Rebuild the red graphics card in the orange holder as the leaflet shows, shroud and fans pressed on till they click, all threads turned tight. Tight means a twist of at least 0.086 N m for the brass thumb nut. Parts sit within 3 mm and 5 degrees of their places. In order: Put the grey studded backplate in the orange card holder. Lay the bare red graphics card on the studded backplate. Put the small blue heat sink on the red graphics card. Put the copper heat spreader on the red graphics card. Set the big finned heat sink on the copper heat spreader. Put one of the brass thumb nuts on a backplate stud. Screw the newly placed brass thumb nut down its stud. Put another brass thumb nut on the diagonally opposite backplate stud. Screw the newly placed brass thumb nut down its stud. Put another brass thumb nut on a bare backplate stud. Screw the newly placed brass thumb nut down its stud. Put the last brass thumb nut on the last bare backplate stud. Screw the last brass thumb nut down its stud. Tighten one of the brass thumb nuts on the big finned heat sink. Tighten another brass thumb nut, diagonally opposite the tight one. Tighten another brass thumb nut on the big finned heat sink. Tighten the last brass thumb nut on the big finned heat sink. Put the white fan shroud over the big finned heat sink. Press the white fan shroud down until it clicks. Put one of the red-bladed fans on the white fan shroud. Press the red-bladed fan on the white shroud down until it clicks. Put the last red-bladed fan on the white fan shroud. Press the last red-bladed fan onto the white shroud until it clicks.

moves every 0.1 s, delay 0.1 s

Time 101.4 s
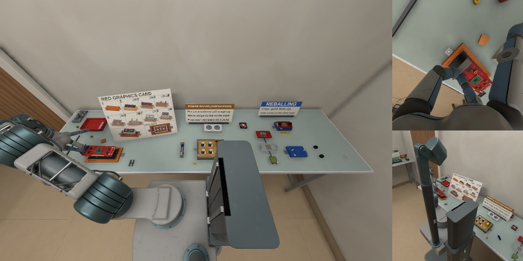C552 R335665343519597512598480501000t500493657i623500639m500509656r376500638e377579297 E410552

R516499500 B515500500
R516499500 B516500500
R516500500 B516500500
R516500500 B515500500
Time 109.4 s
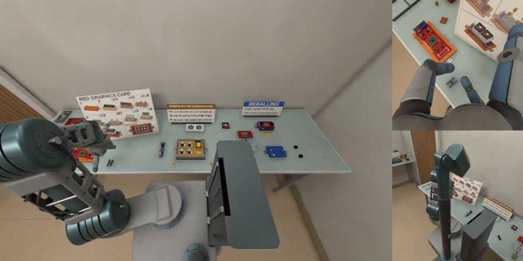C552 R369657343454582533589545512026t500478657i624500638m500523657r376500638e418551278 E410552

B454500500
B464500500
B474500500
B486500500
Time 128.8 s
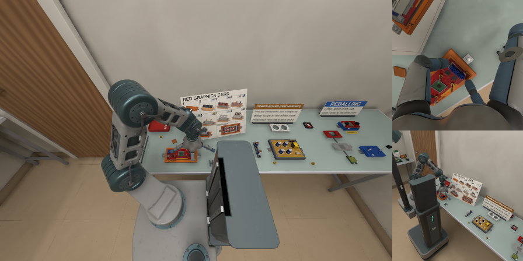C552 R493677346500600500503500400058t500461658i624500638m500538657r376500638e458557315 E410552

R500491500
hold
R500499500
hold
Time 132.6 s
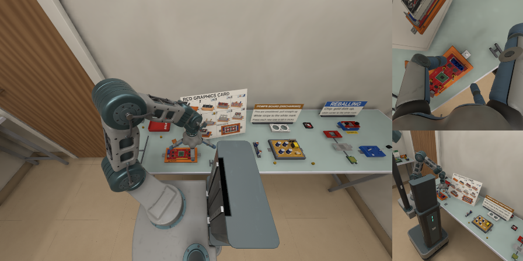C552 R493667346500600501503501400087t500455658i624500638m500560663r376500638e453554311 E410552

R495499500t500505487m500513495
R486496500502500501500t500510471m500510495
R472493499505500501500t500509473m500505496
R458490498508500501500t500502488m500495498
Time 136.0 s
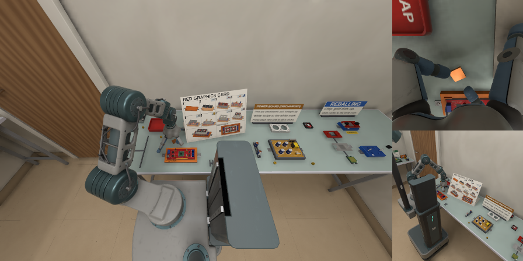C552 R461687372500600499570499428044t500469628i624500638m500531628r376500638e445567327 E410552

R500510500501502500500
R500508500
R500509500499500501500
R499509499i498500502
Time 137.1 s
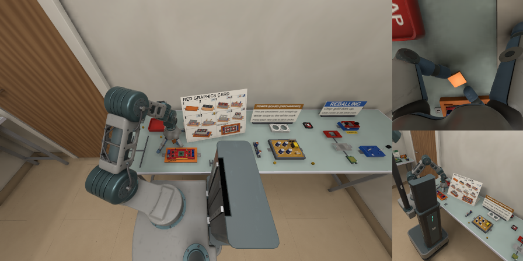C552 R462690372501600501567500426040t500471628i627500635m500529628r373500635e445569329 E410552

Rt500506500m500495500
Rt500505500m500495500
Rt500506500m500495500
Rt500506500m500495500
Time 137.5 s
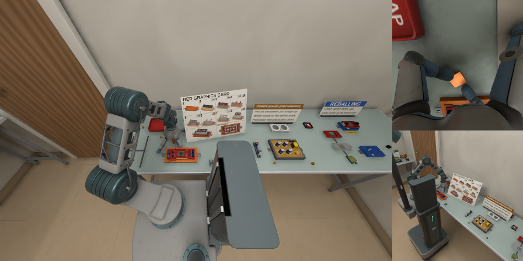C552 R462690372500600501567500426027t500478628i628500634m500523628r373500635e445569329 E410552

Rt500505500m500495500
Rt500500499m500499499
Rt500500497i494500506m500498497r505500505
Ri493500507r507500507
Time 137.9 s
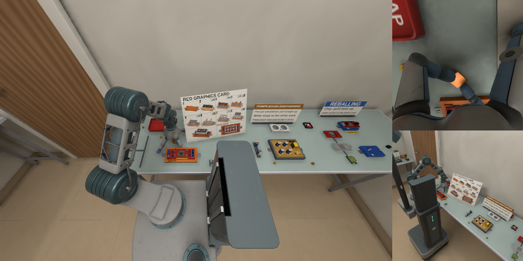C552 R462690372500600501567500426021t500481628i628500634m500521628r373500635e445569329 E410552

Rt500503499m500497498
Rt500502500
Ri493500507r507500507
Rm500499500
Rt500501500m500499500
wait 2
Rm500499500
Rt500501500
hold
R499507499
R499504499m500499500
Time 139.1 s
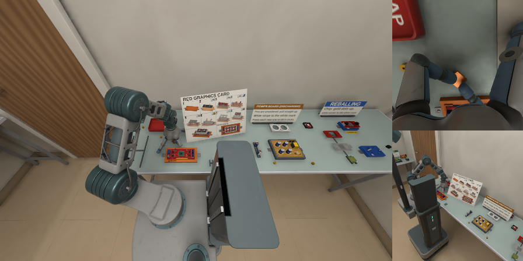C552 R461690372500600501567500426013t500485626i627500635m500516625r374500636e445569329 E410552

R499503499
R499504499t500501500i493500507r507500507
hold
R500500500500500500500r507500507
Rm500499500
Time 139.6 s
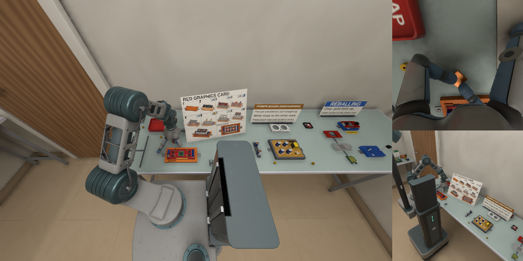C552 R461689372500600500567500426011t500486626i627500635m500516625r375500637e445569329 E410552

Ri493500507r507500507
Ri493500507r508500506
Rt500501500r508500506
Rr507500506
Ri492500507
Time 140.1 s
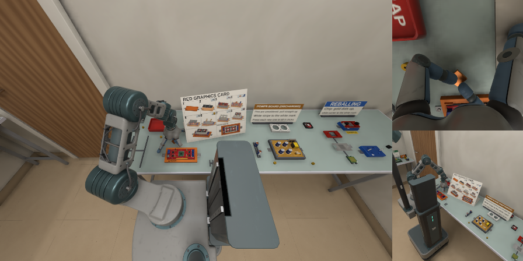C552 R462689372501600501567500426010t500486626i624500638m500515625r377500639e445568328 E410552

Rm500499500
hold
hold
Rt500501500
hold
hold
Rm500499500
hold
hold
hold
Rt500501500
hold
hold
Rm500499500
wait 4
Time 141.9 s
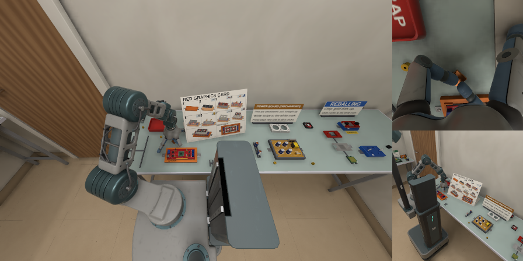C552 R462689372501600501567500426005t500489626i623500639m500512625r376500639e445568328 E410552

hold
R499502499i494500505r505500504
R499501499499500501500t500496501m500504501
Rt500488502i498500502m500512502r502500502
Rt500483501i499500500m500517502r499500499
Rt500485501m500515502
Ri499500500m500509501
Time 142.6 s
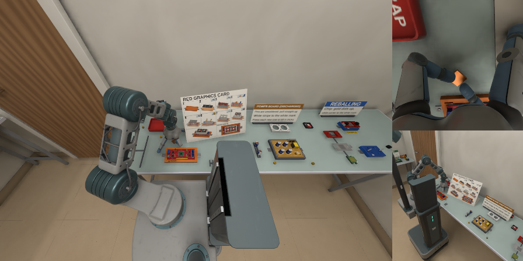C552 R462689372501600501567500426025t500478628i624500639m500522627r377500639e445568328 E410552

Ri500500499r498500498
hold
Rr498500498
Ri501500499r501500500
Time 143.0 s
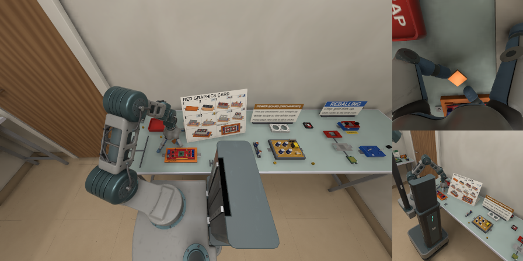C552 R461689372500600501567500426042t500469628i625500637m500530628r375500637e445568328 E410552

Ri503500498r501500501
hold
Ri500500501
R500502500i497500503
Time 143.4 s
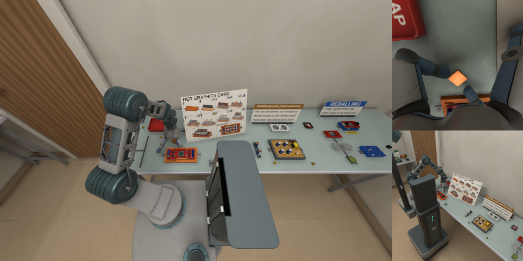C552 R461689372500600500567500426042t500469628i627500635m500530628r375500637e445568328 E410552

R500505500i498500502
R500508500i498500502
R500510500i497500503r500500499
R499511499i496500504r501500501
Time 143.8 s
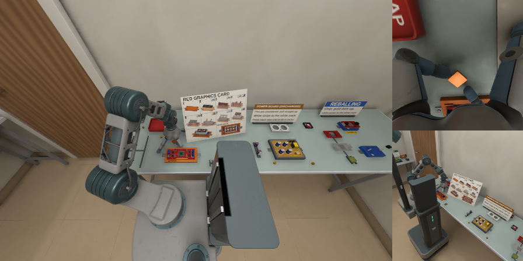C552 R462690372500600501567500426042t500469628i628500634m500530628r374500636e445569329 E410552

Rr504500504
Ri494500506r506500506
Ri493500507
Ri492500507r507500507
Rt500505500i493500507m500495500r506500506
Ri495500505r505500505
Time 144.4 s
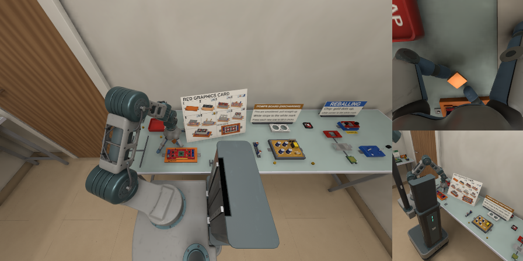C552 R462690373500600501567501426042t500469628i629500633m500530628r372500634e445569329 E410552

R499510499t500505500m500495500r504500504
R499510499t500506499m500495499
Rt500506500i495500505m500495500
Rt500505500m500495500
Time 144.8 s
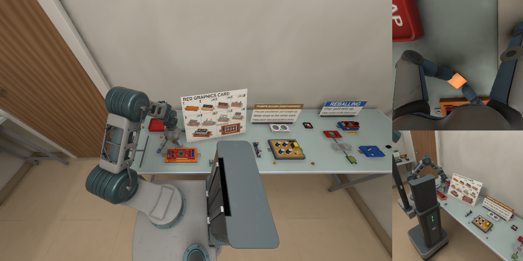C552 R462690373500600501567501426031t500476628i629500633m500525628r372500634e446569330 E410552

Rt500505500m500495500
Rt500505500m500495500
Rt500501499m500499499r505500505
Rt500501498i494500506m500498498r507500507
hold
Ri493500507
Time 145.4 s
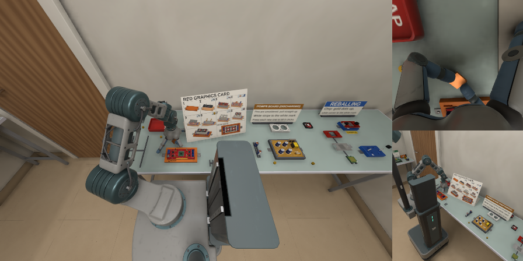C552 R462690373500600501567501426021t500481627i630500632m500521627r372500634e446569330 E410552

R499509498499500500500
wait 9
R499506499
R499503499
R499500499
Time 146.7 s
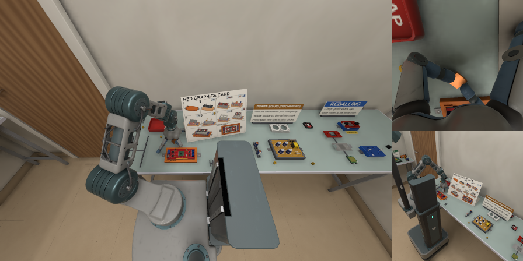C552 R462690372500600500567500426021t500481627i630500632m500521627r373500635e446569330 E410552

R499497499r507500507
R499495499
R500492499500498500500i494500506m500497498r507500507
R501487500500493500500i494500506r508500506
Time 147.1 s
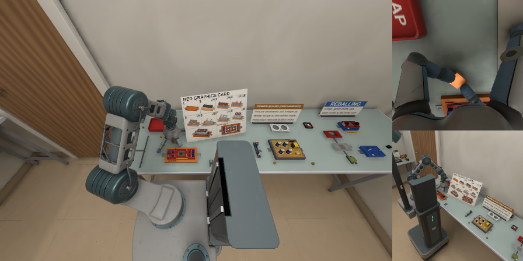C552 R461688372500600500567500426021t500481627i625500637m500521627r378500640e445568328 E410552

R500483500500487500500i493500506r506500505
R500482500500482500500i493500506r505500504
R500482500500480500500i493500505r506500504
R500486500500484500500i493500505r502500501
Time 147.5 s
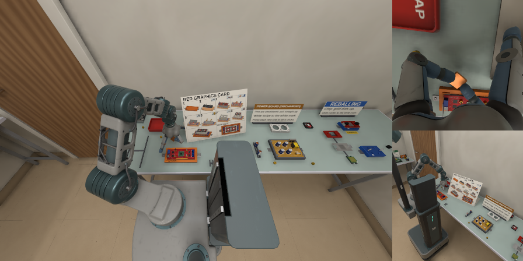C552 R461681372500600500581500441021t500481627i617500644m500520627r385500646e444565325 E410552

R500492500500489500500
R500496500500494500500i494500504r503500502
R500499500i494500504r505500503
hold
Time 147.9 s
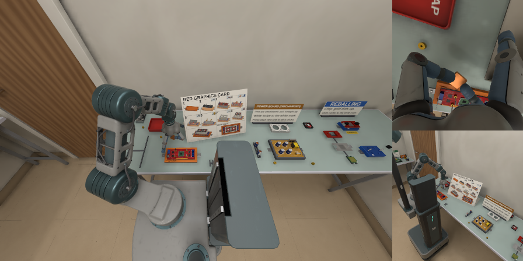C552 R461678372500600500588500453021t500481627i611500649m500520627r389500648e443563323 E410552

hold
hold
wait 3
R501493500500498500500
R502486501500495500500
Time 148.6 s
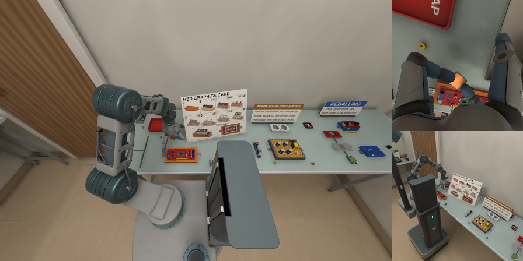C552 R461678372500600500588500453021t500481627i607500651m500520627r393500651e443563323 E410552

R505481504500487500500
R508480506500477500500
R511480506500470500500
R511481503499466500500
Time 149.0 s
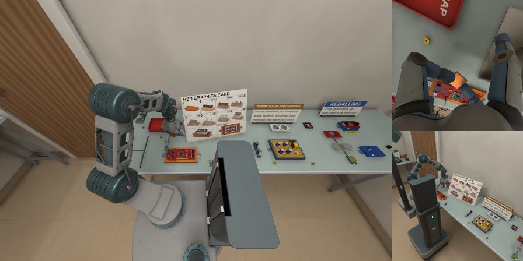C552 R463671373500600500596500471021t500481627i607500651m500520627r393500651e443561321 E410552

R511486498499464500500
R509492493500464500500
R508499486500464500500
R507503482500464500500
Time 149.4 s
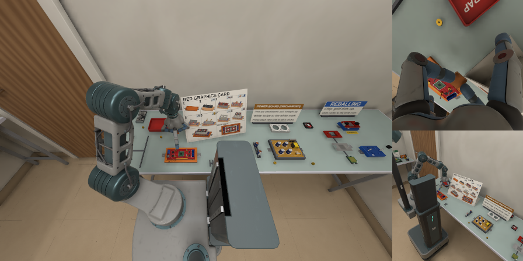C552 R468665373500600500598500521021t500481627i607500651m500520627r393500651e444559319 E410552

R507507478500465500500
R507509476500465500500
R506510474500464500500
R506512474499464500500e502501488
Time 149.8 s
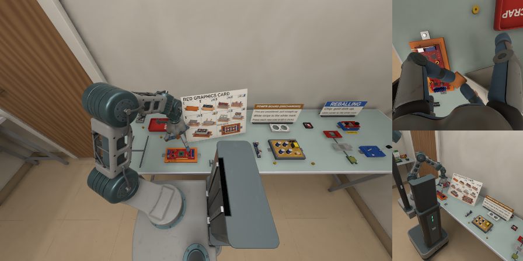C552 R471668364500600500575500566021t500481627i607500651m500520627r393500651e445557314 E410552

R506512473500464500500
R506512473500465499500
R505510476500468499500
R504509481499473500500
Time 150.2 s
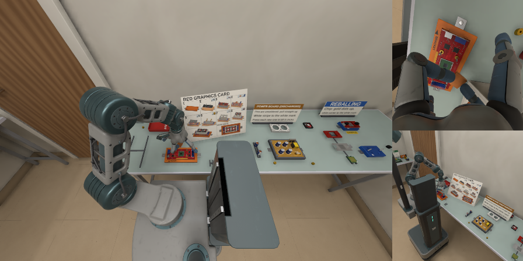C552 R473673353500600500532500595021t500481627i607500651m500520627r393500651e446557309 E410552

R503506486499481500500
R502504491500488500500
R501502496500494500500
R500501498
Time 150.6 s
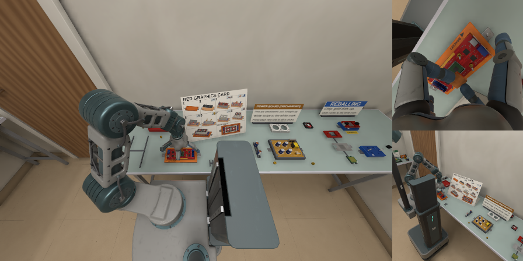C552 R475676347500600500502500600021t500481627i607500651m500520627r393500651e447557307 E410552

hold
hold
hold
hold
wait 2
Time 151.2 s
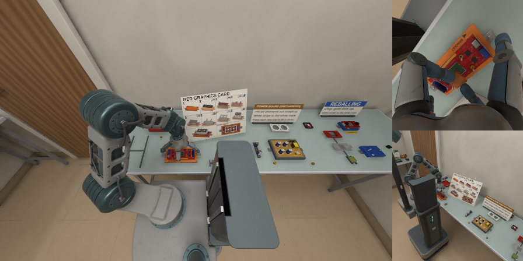C552 R475676346500600500500500600021t500481627i607500651m500520627r393500651e447558307 E410552

Ri502500498m500498499r497500498
Ri503500498
Rr497500498
R500500500500499500500i503500498r497500498
Ri503500498r497500498
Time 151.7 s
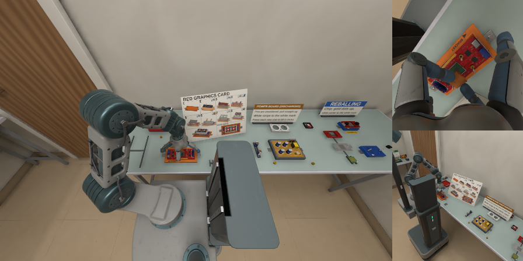C552 R475676346500600500500500600021t500481627i610500649m500521627r390500649e447558307 E410552

Ri503500498r497500498
Ri503500498r497500498
hold
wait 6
R500505500500499499500
